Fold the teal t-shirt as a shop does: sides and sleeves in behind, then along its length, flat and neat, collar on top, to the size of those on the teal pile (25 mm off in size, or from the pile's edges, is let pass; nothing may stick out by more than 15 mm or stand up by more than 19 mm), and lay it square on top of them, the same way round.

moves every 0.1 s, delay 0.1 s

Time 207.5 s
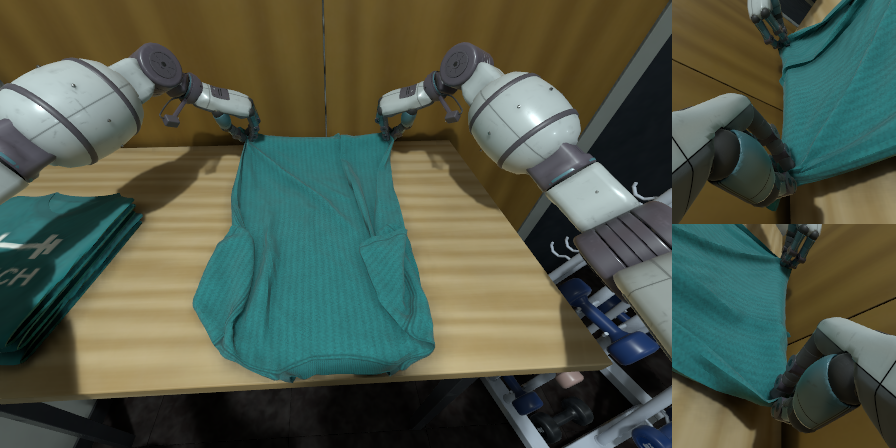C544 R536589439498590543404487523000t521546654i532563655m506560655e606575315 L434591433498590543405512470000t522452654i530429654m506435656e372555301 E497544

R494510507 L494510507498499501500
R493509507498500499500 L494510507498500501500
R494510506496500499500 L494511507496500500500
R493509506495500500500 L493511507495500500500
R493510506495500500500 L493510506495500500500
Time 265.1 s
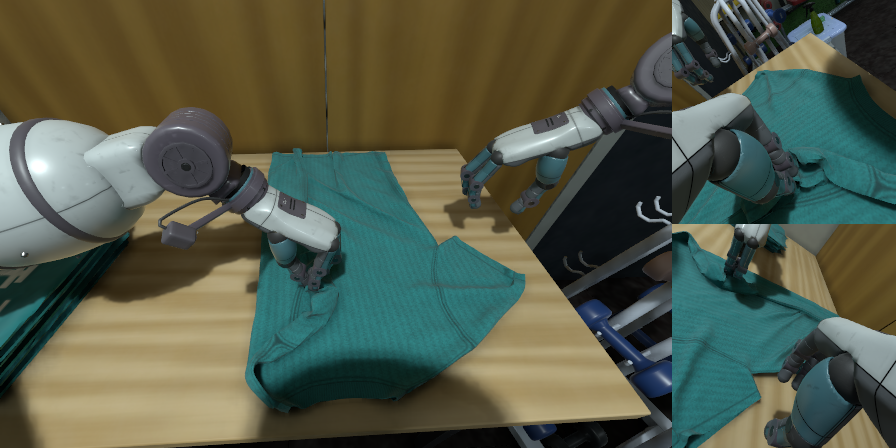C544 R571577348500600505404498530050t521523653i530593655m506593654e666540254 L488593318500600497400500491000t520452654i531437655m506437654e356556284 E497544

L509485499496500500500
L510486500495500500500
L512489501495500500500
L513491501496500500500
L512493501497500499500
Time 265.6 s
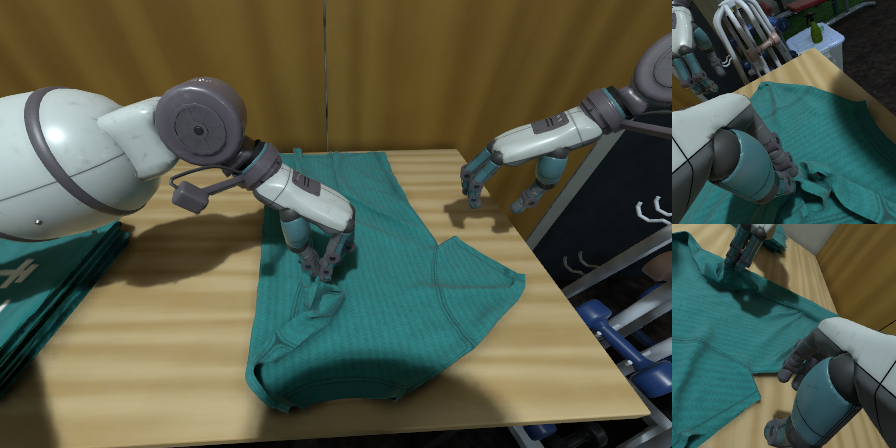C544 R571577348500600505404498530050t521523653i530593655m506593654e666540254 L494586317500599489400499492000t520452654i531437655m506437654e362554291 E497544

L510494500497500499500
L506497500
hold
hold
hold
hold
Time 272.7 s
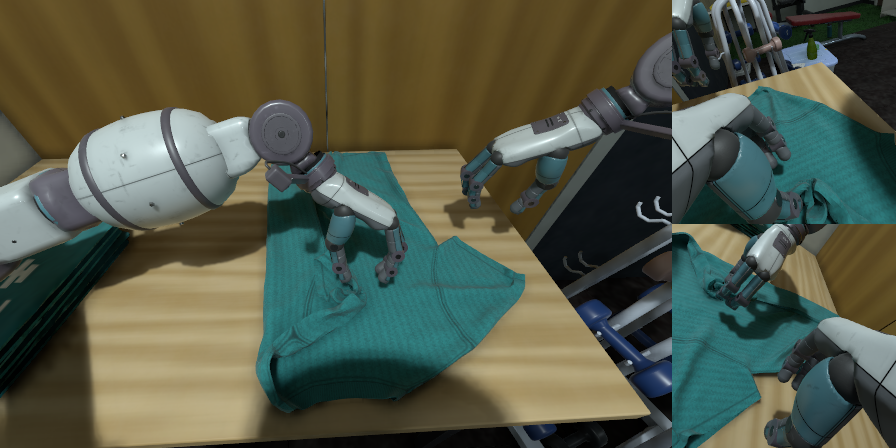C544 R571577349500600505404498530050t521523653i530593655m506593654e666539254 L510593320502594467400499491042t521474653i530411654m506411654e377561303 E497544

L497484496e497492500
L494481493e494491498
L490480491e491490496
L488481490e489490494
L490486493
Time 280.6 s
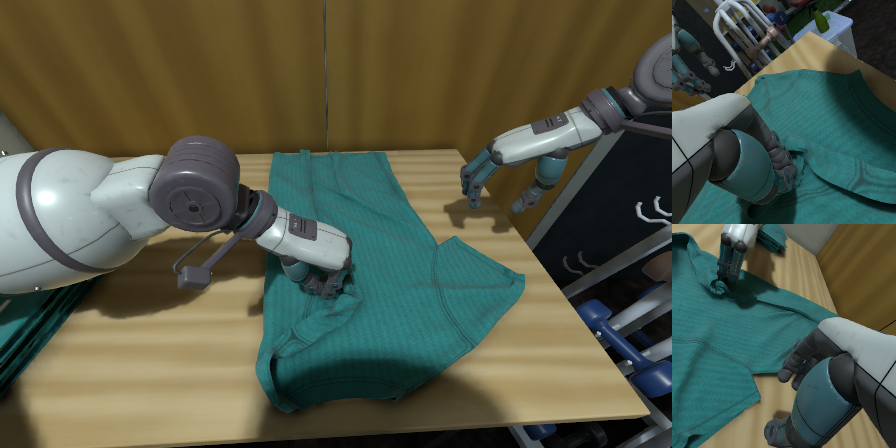C544 R571577349500600505404498530050t521523653i530593655m506593654e666539254 L493598316504600508400504492000t521448653i530437655m506441654e356559284 E497544

L501484500
L500483500499500502500
L499483500498500502500
L499483500497500501500t501501501i500499500m500495501
L499484499497500500500
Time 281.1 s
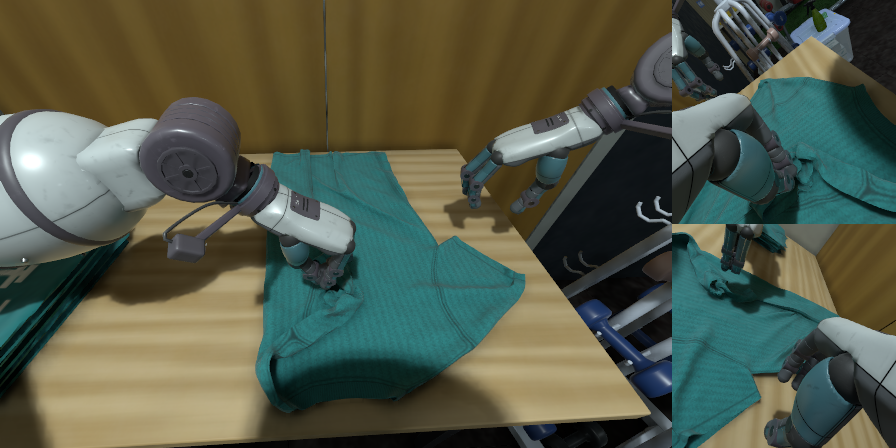C544 R571577348500600505404498530050t521523653i530593655m506593654e666539254 L493589316500600505400500492000t520448653i530437655m506441654e358554287 E497544

L499486499497500500500t501500500
L499487499497500500500
L499489500i500502499
L498492500498500500500t501498499
L499496499m500500499e499494500
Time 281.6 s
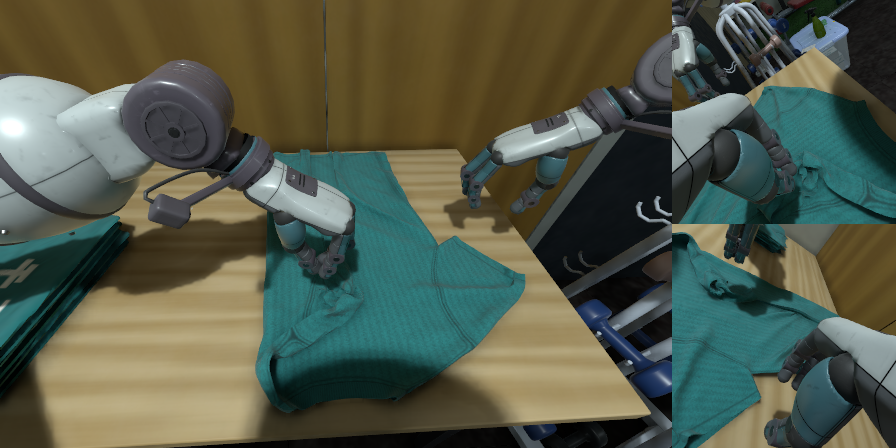C544 R571577348500600505404498530050t521523653i530593655m506593654e666539254 L492582315500600501400500492000t521450653i530435655m506436655e358551288 E497544

Lt501497499i499502499
L500500500t501497499i499503499
Lt501496499m500501500
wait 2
Li500503499
Lt501497500
Lt501498499i500502499
hold
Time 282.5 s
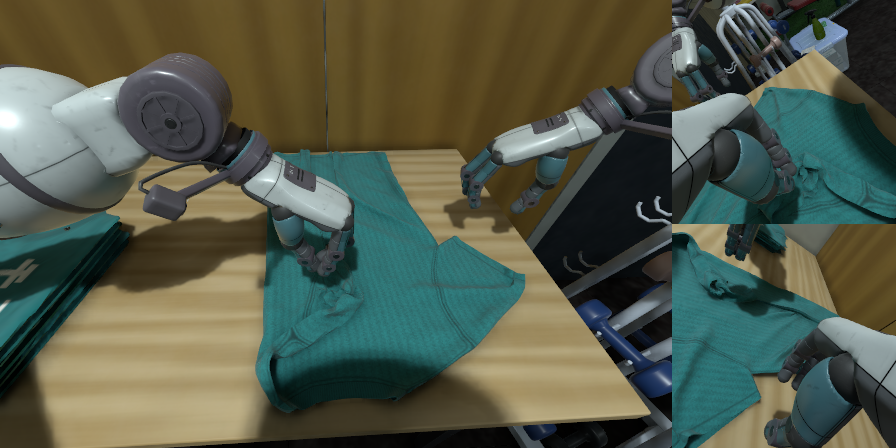C544 R571577348500600505404498530050t521523653i530593655m506593654e666539254 L492581315500600500400500492000t520449653i530435655m506436654e358550288 E497544

Lt501499499
Lt501497499i500503499
R498500502t500504500i500497500m500497500 Lt501498500i500501500m500499500
R492499506t500506500i500495500m500495500 L502500499t501506501i500493501m500491501
R486498510500499500500i500495500m500495500 L503500499t501518501i500482501m500485501
R481497513t500501500i500499500m501500500 L504500500t501522500i500479500m500483500
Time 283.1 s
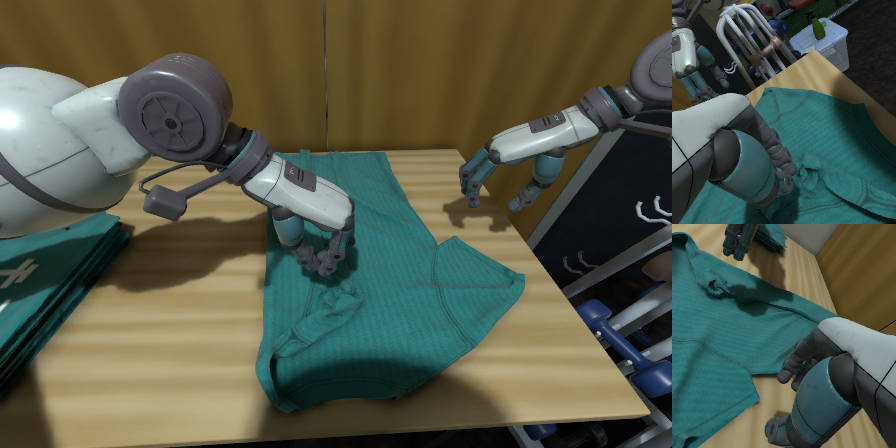C544 R569577350500600505404498529042t522527653i530589655m506590654e664540258 L492581315500600500400500492001t521452653i530431655m506431655e359550289 E497544

R479497516t500506499i500496499m500498500 L504501499m500485499
R476497518t500501500i500499500 L504501498500501500500i500493499m500490500
R474497519501499500500t500505499i500496499 L505501498
R471497521t500498500i500501500 L506501499m500498500
R469497523501499500500e480500534 L506501499
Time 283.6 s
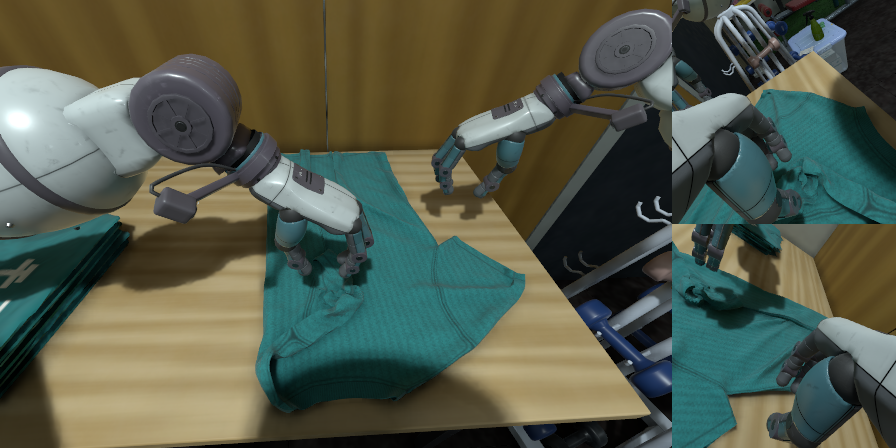C544 R556575360500600505404498528034t522532653i530585654m506587654e656542274 L495582314500600500400500493039t521472653i530412655m506413655e361550291 E497544

R467498524e478499535 L506501499
R466498526501499500500e476501535 L506502498
R465499527e473501536 L507502497500501499500
R463498527501498500500e471499536 L507502498
R462499527 L506503498500501500500
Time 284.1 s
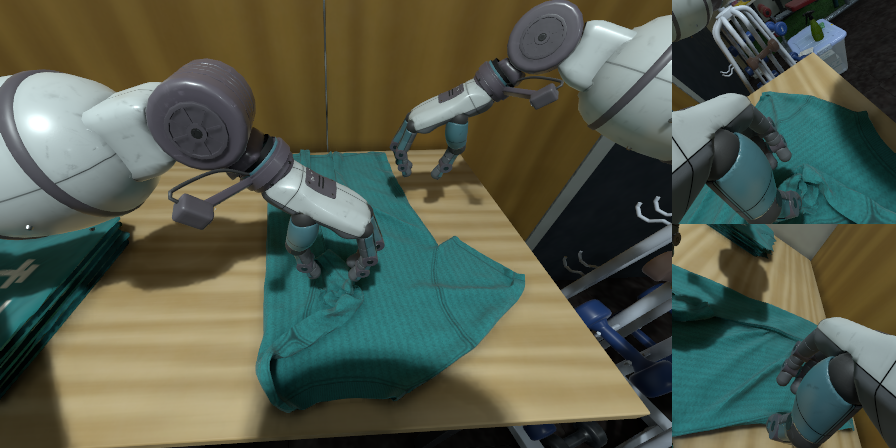C544 R538574374500600506403498526037t522529653i530587654m506587654e642542294 L498582313500600500400500494039t521472653i530412655m506412654e363551294 E497544

R462499529501499500500 L506503498
R462499529501499500500 L507503498
R462500529501499500500e465498530 L507503498
R462500529501499500500e463497529 L506503498500501500500
R462500529501499500500e462498527 L506504497
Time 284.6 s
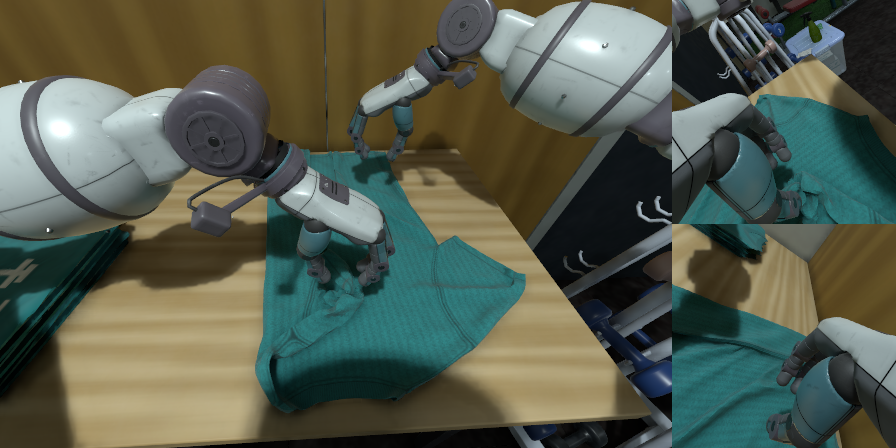C544 R517574389500600506403499523037t522529653i530587654m506587654e623541312 L502584312500600500400500494039t521472653i530412655m506412654e366552296 E497544

R462502529501499500500e462499525 L506505497
R463504529501499500500e460500524 L506504498
R464507528e461500521 L505505498500501499500
R466509527500499500500 L505506498
R467512525 L505507498500501500500
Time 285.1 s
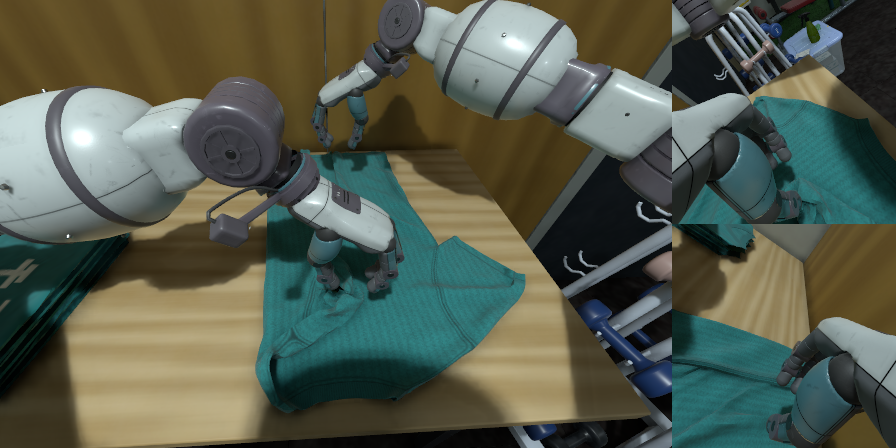C544 R497576405500600505402499521037t522529653i530587654m506587654e600541325 L505587311500600500400500496039t521472653i530412655m506412654e369554298 E497544

R468514525 L505507499
R471515524500499500500 L504507499500501500500
R473515522 L504507498
R475515520 L503507498
R477514519501500500500e467501507 L503506498500501500500
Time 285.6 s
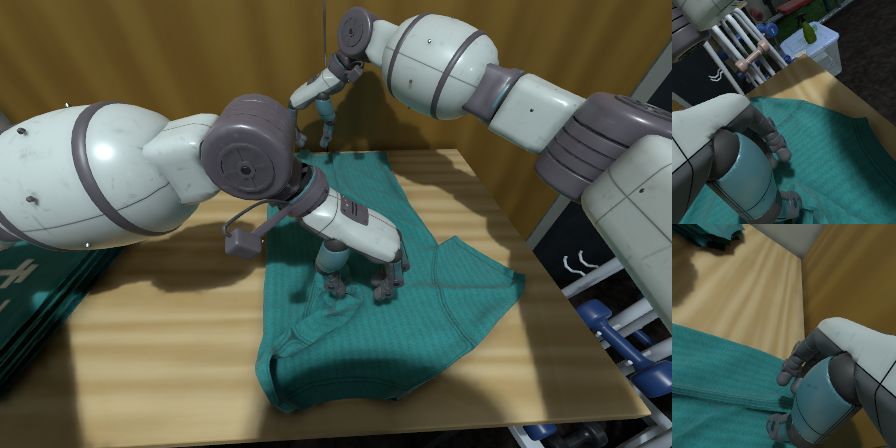C544 R480583417500600503402499520037t522529653i530587654m506587654e578544331 L508591310500600500400500497039t521472653i530412655m506412654e371556299 E497544

R480513517 L503505499
R482511515 L502505500
R485510512500500500500 L502505499
R489507509
L501501499
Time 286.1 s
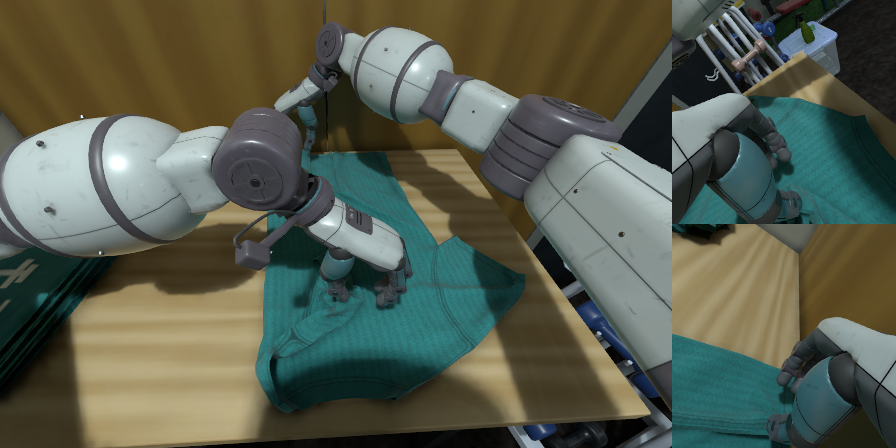C544 R470590425500600503402500519037t522529653i530587654m506587654e562545334 L509593309500600500400500498039t521472653i530412655m506412654e372558299 E497544

R499501501
hold
hold
R503501500500499500500 L498501500500501500500
R506503501501498500500 L497502499
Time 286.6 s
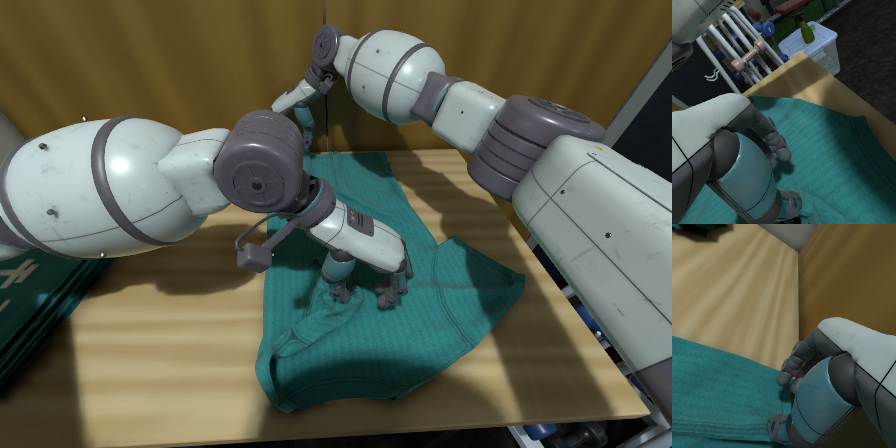C544 R469590426500600503402499519037t522529653i530587654m506587654e562545334 L509594309500600500400500498039t521472653i530412655m506412654e372558299 E497544

R508505501501498500500 L496503498499501500500
R509506501501498500500 L496504497
R509507500501498500500 L495505498499501500500
R508509500501497500500 L495506499499502499500
R506509500502497500500 L497507499
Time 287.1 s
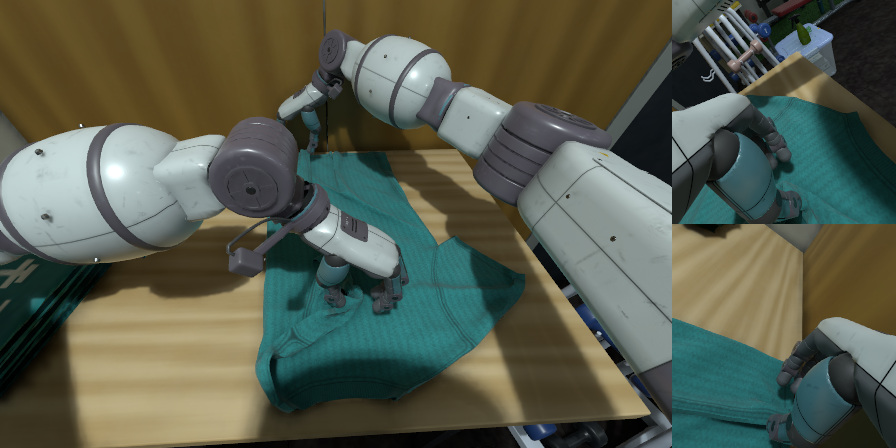C544 R474593427500600505401499515037t522529653i530587654m506587654e565548333 L507596308500600498400500501039t521472653i530412655m506412654e369560297 E497544

R503510501502498500500 L498508499499501500500
R502509500 L499508499
R501509500500499500500 L500508500
R500507500 L500508500e500501499
R499506500501500500500 L500507500
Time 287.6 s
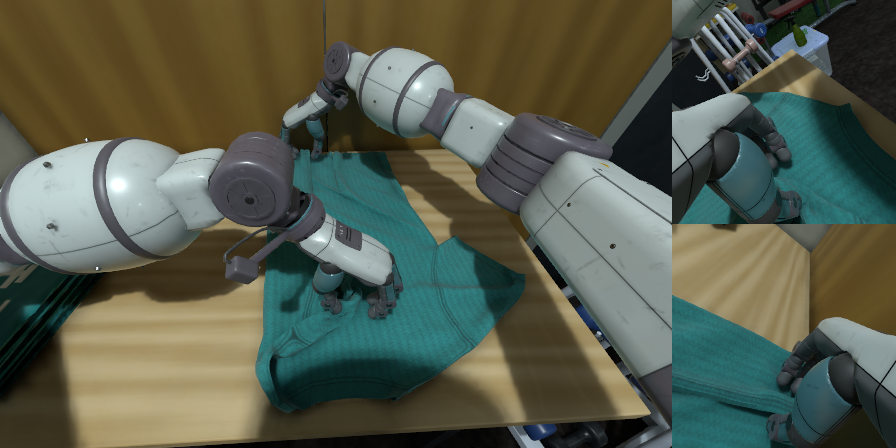C544 R475598427500600507401499512037t522529653i530587654m506587654e566551333 L506600307501600497400501502039t521472653i530412655m506412654e369562296 E497544

R500503500
R501501500500500500500
R500500500t500502500i500499500m500499500
Rt500507499i500497499m500498499
Rt500500501i500501500m501500500
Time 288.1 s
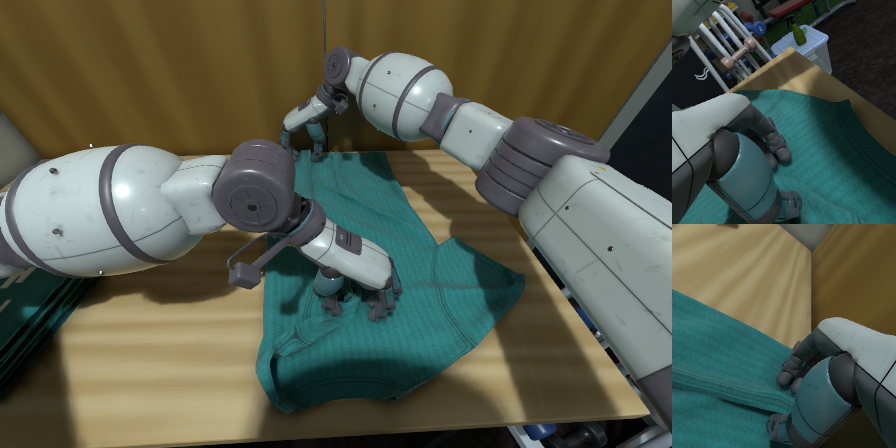C544 R475600427500600508401499512036t522530653i530587654m506586654e566552333 L506601308500600497400501502039t521472653i530412655m506412654e369562296 E497544

Rt500503500i500498500m500499500
Rt500505499i500497500m500498500
Rt500504499
Rm500498500
Rt500499500
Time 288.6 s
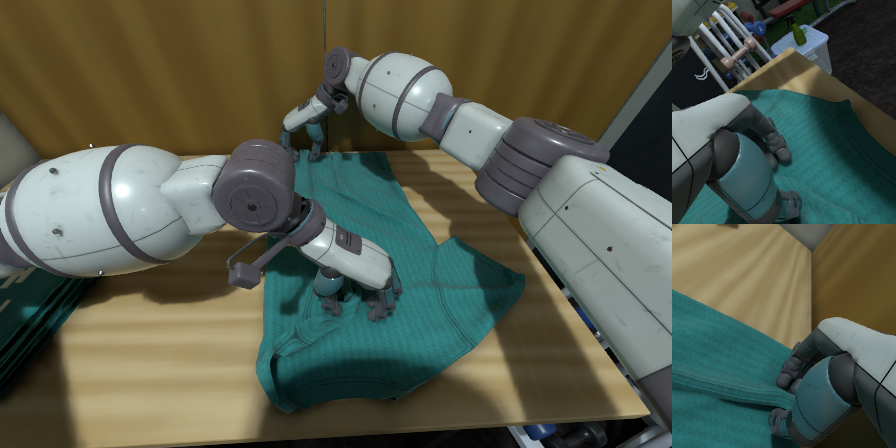C544 R475600427500600508401499512027t522535652i530583654m506583654e566552333 L506601308500600497400501502039t521472653i530412655m506412654e369562296 E497544

hold
Rt500498500i500501500
Rt500498501i500501501
hold
Rt500503500i500498500m500499500 Lt500497500i500504500m500503500
R500501500t501510498i500493499m500496500 L500501500t500495500i500505500m500505500
Rt501516496i500489498m500494499 Lt500495500i500505500
R500502500t501514496i500491497m500494498 Lt500496500i500505500m500505500
Rt501510498i500493498m500495499 Lt500496500i500505500m500505500
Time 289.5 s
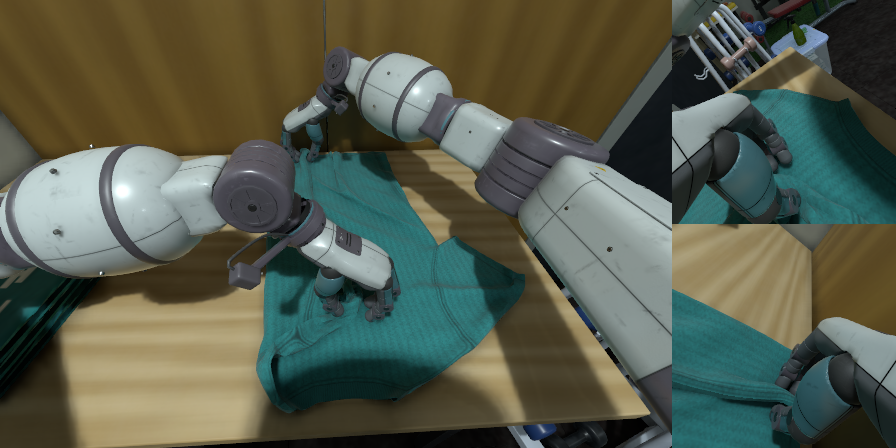C544 R475600427500600508401499512011t522546650i530575653m506578653e566552333 L506602308500600497400501502030t521468653i530417655m506417654e369562296 E497544

Lt500496500i500505500m500505500
Ri500497500m500497500 Lt500496500i500506500m500505500
Rt500504499i500496499m500497499 Lt500495500i500506500m500505500
Rt500505499i499495499m500496500 Lt500495500i500506500m500505500
Rm500497500 Lt500495500i500506500m500505500
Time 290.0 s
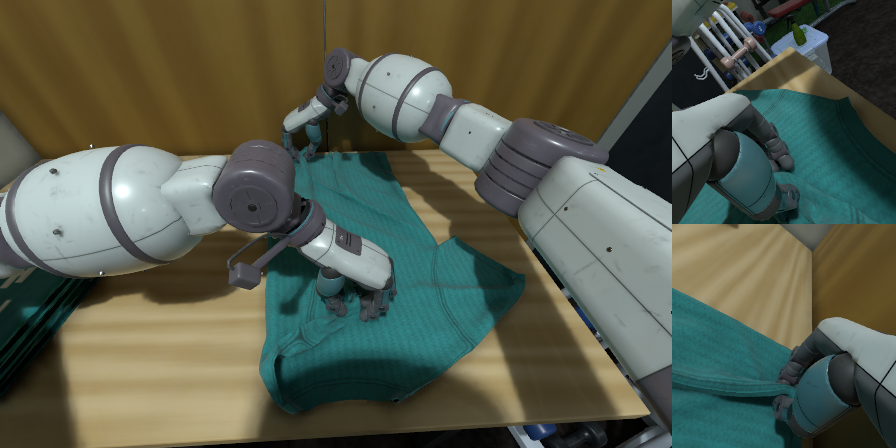C544 R475600427500600508401499512001t523551650i530571652m506573652e566552333 L506602308500600497400500502016t521463653i530426655m506425654e369562296 E497544

Rt500506499i500494499m500497500 Lt500495500i500506500m500505500
Rt500507498i500493498m500497499 Lt500494500i500506500m500505500
Rm500497499 Lt500494500i500506500m500505500
Rt500508497i500492498m500497499 Lt500494500i500507499m500505500
Lt500493500m500505500
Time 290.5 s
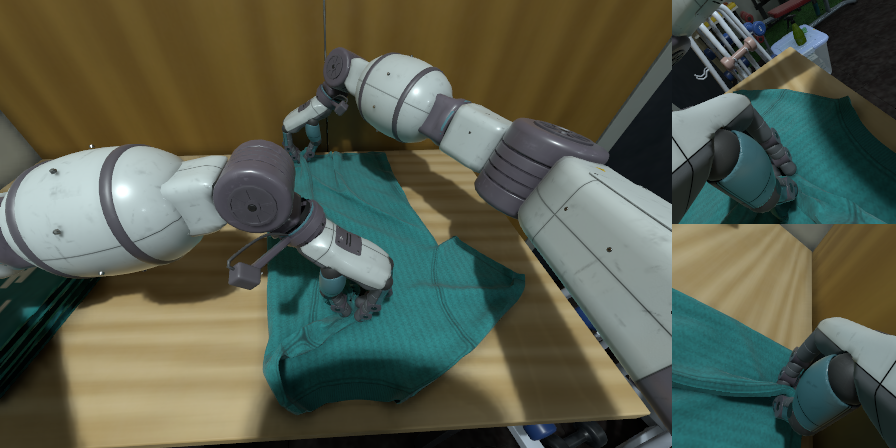C544 R475600427500600508401499512000t523552650i530571653m506570653e566552333 L506602308500600497400501502002t522456654i530435656m506433655e369562296 E497544

Lt500492499m500506500
Rt500509497m500497499 Lt500493498i500505498m500502499
Ri499492497 Lt501485495i499510496m500505497
Lt502479493i499514495m500506497
Ri500491497 Lt502477492i498516494m501507497
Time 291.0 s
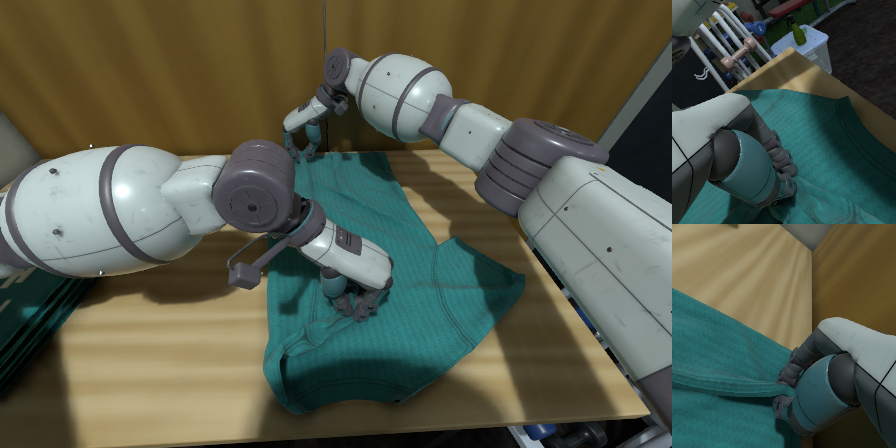C544 R475600427500600508401499512000t523551651i529571654m506569652e566552333 L506602308500600497400501502000t521453654i530436655m506436655e369562296 E497544

hold
hold
Li500515494
hold
R500499500e502496500 L500498501499500500500
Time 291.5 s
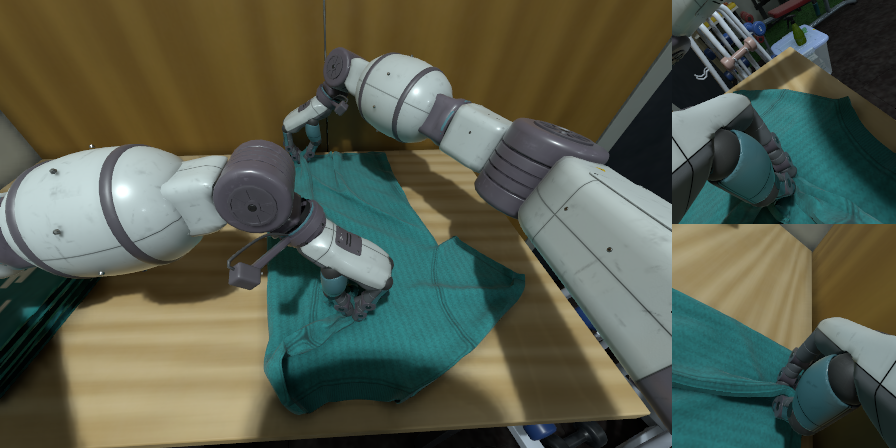C544 R475600427500600508401499512000t523551651i530571654m506569652e566552333 L506602308501600497400501502000t520453654i531438655m506436655e369562296 E497544

R500496500 L500494501
R500494500501500500500 L499490500498500500500
R499492499 L498487500498499500500
R498491499502500500500 L497486501498499500500
R497490499 L496485500497499500500
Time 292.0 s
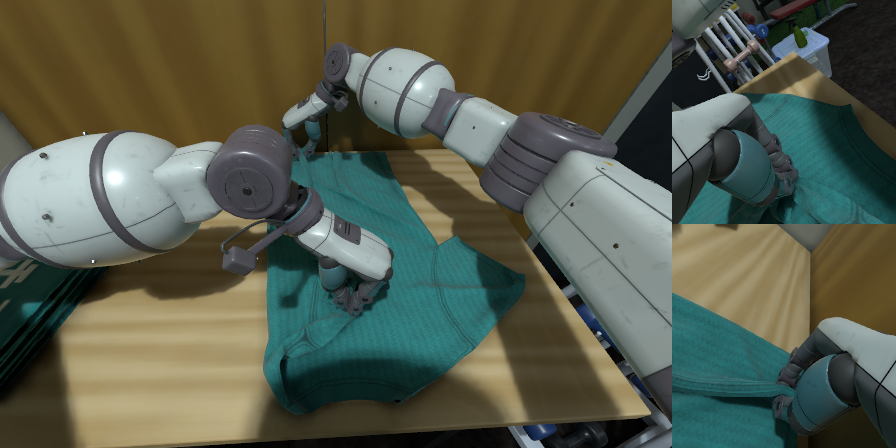C544 R475597427500599510401498512000t523551651i530571654m506569652e568550333 L505596308501600494400501501000t520452654i530443653m506436655e368560296 E497544

R497491499501500500500 L494485500497499500500
R496491499 L492485500
R496492499501500500500 L491486500498499500500e493489496
R495493499 L491487500
R496494499 L491490500
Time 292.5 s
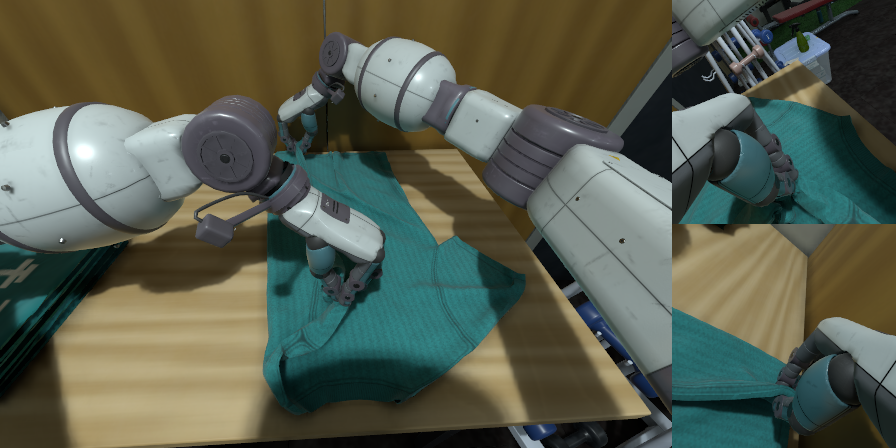C544 R473592426500599512401498512000t523551651i530571654m506569652e568548333 L501588307501600490400501499000t520452654i530443653m506436655e365555294 E497544

R496495500 L492493500499500501500
R497497500 L495495500
L498498500499500500500
L500500500
hold
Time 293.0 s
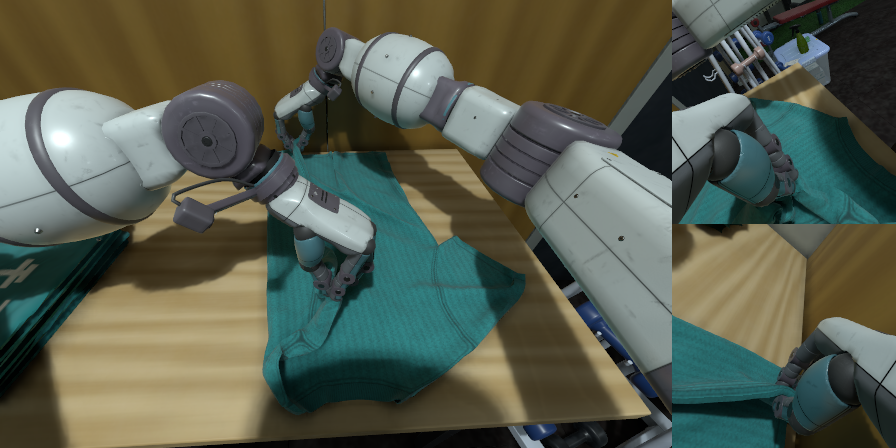C544 R471591426500599512401498512000t523551651i530571654m506569652e567547333 L499586307501599489400501499000t520452654i530443653m506436655e364554293 E497544

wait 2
R499498500 L497497500
R497495500 L493493499501499500500
R495493500500501501500 L489491499
R494492499 L487490498502499500500
R493492499 L486488498
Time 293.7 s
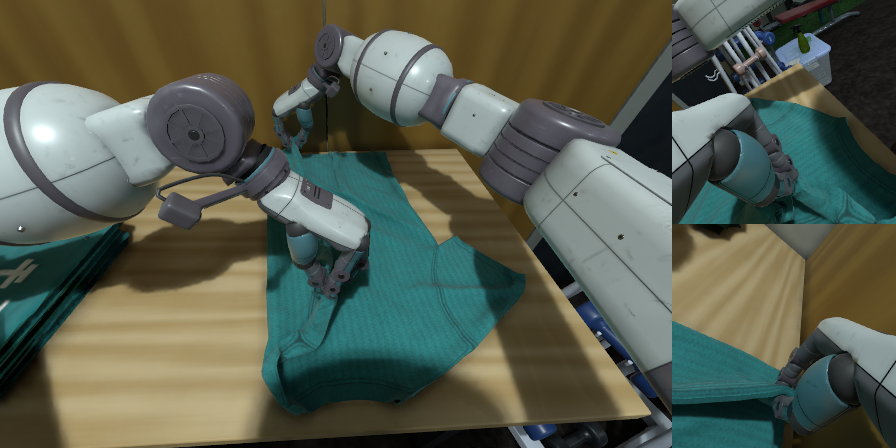C544 R470588426499599512401497513000t523551651i530571654m506569652e566546333 L495583307501600490400501498000t520452654i530443653m506436655e360552290 E497544

R491492499 L484487498502500501500
R490492499500501500500 L482487498502499501500
R489492499e492491501 L480487498502499500500e484489483
R488492499499501500500 L478488498502499500500
R486493499498501500500 L477488497503499501500
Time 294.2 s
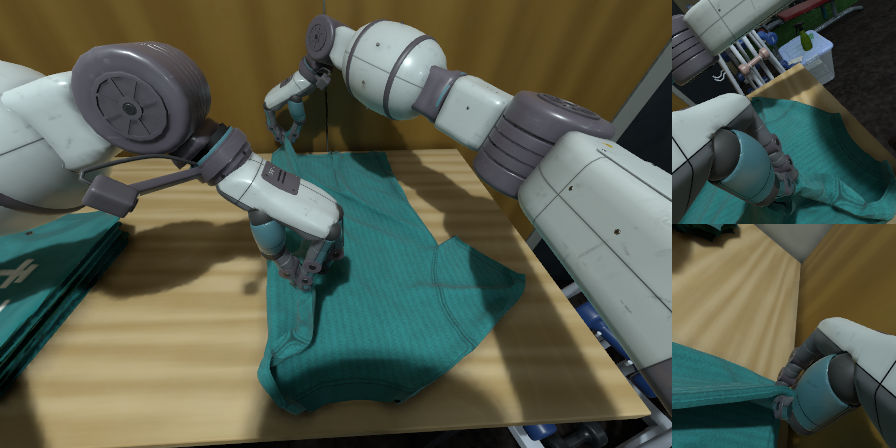C544 R465584425499599511401497514000t523551651i530571654m506569652e561543334 L485576306501600495400500497000t520452654i530443653m506436655e352547281 E497544

R485494499497501500500 L476489497503499501500
R484494499496501500500 L475488497503500500500
R483495499496501499500 L474489497503500500500
R482496499497501499500 L473492497504499501500
R482497499497500500500 L473495497504499501500e482491469
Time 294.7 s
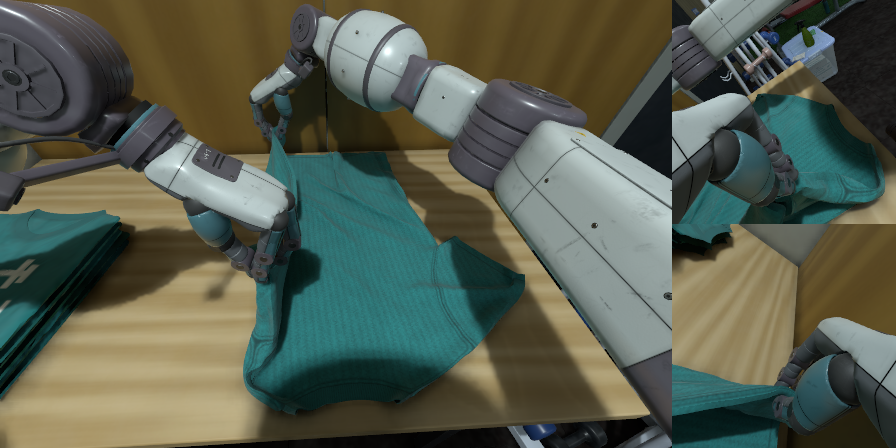C544 R456581425500600505401499516000t523551651i530571654m506569652e550540334 L472570305500600501400500495000t520452654i530443653m506436655e342544267 E497544

R484499499497500500500 L474498496504499500500
R484500499497501500500t500510497 L476500496504499500500
R485501499497501500500 L476501496505500501500
R486501500497501499500e476493498 L477501497505500501500
R487502500497501499500m500497500e477491497 L479501497504499500500
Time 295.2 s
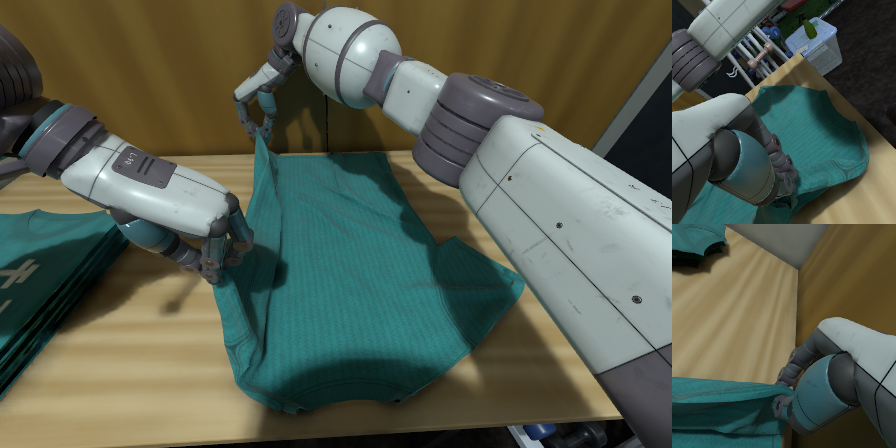C544 R448581424499600499401499517000t523551651i530571654m506569652e539539334 L459569303499600509400500494000t520452654i530443653m506436655e335542252 E497544

R489502499498500500500i499490497e481493498 L481501497504499500500
R491502499498500500500t500510496e483495497 L484501497504500501500
R492502500498501500500t500511496m501497499 L487502498503500501500
R494502500i500490496 L489502499502500500500
R496502500m500497499 L494501499
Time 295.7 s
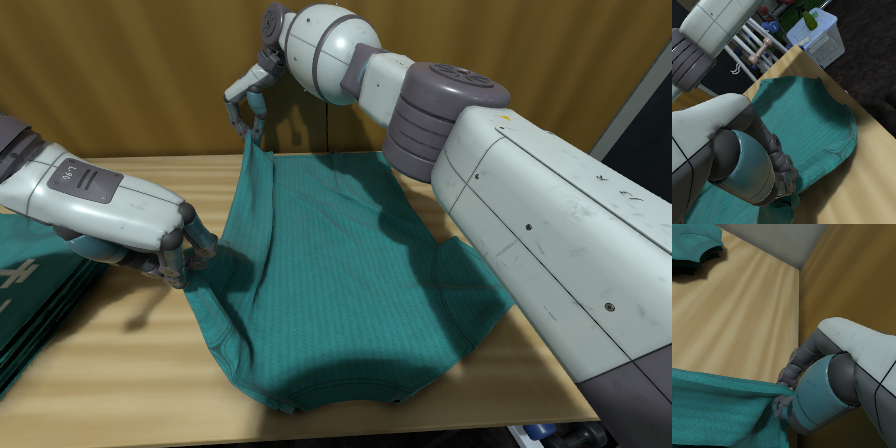C544 R442582423500600494402501518000t523551651i530571654m506568653e528535332 L449570302499599517400500493000t520452654i530443653m506436655e330540235 E497544

hold
R500500500 L500500500
hold
hold
hold
